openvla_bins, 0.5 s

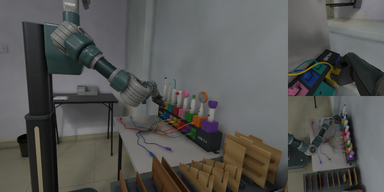R 144 70 1025, 76 59 27, -35 2 94, 5, tips 19 33 124, 17 62 126, 7 45 63, -10 43 57, -22 42 52. Base. Camera 355, 6 -98 -17

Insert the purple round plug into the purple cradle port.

106 107 99 131 144 135 39 125 125 128 126 129 128 128 128 133 129 126 133 129 127 133 128 128 128
